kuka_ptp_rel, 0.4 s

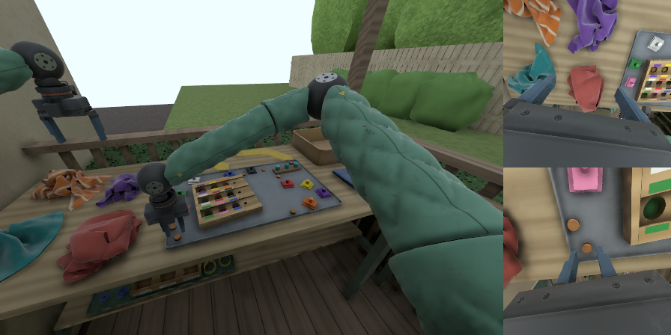R joints 108 9 -109 115 -80 68 -93, 539 178 848, 0 0 -100, 24 -97 0, 34. L joints 116 63 -98 99 104 -103 37, 739 451 1107, 0 0 -100, 0 -100 0, 110. Torso joints 531. Camera 145 -11 1315, 84 -14 -53, -16 -99 0

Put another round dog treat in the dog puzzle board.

R: PTP_REL {A1 -1.29, A2 -0.46, A3 -1.07, A4 -0.04, A5 -1.78, A6 -0.82, A7 0.77}
